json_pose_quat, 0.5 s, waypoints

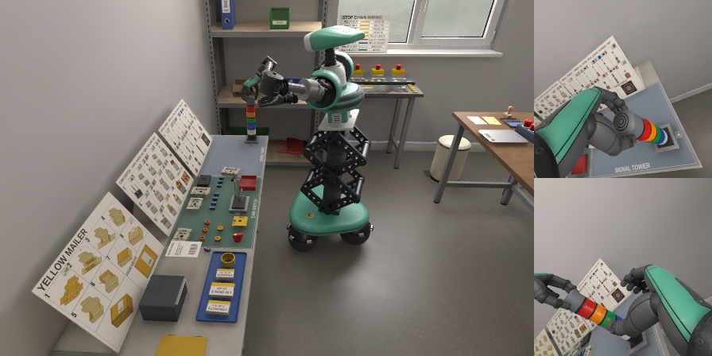R 435 7 196, 20 98 -2, 98 -20 1, 66, tips 15 6 124, 21 87 125, 4 87 125, -13 88 122, -28 90 109. L 465 161 270, 1 1 -100, -88 -48 -2, 41, tips 16 -19 124, 24 -75 125, 5 -76 125, -10 -43 56, -22 -42 51. Base. Camera -273 1862 942, 30 -78 -55, -94 -35 -1
{"right": {"position": [0.435, 0.007, 0.196], "rotation": [0.441, -0.552, -0.456, -0.542], "gripper": 0.066, "thumb": [0.015, 0.006, 0.124], "index": [0.021, 0.087, 0.125], "middle": [0.004, 0.087, 0.125], "ring": [-0.013, 0.088, 0.122], "little": [-0.028, 0.090, 0.109]}, "left": {"position": [0.465, 0.161, 0.270], "rotation": [0.008, -0.860, 0.511, -0.002], "gripper": 0.041, "thumb": [0.016, -0.019, 0.124], "index": [0.024, -0.075, 0.125], "middle": [0.005, -0.076, 0.125], "ring": [-0.010, -0.043, 0.056], "little": [-0.022, -0.042, 0.051]}, "base": [0.000, 0.000, 0.000]}

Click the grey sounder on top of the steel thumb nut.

{"right": {"position": [0.435, 0.008, 0.196], "thumb": [0.015, 0.007, 0.124], "little": [-0.027, 0.089, 0.109]}, "left": {"position": [0.465, 0.162, 0.259], "rotation": [0.007, -0.860, 0.511, 0.000], "gripper": 0.026, "thumb": [0.018, -0.048, 0.116], "index": [0.022, -0.059, 0.122], "middle": [0.005, -0.060, 0.121], "little": [-0.021, -0.041, 0.051]}}
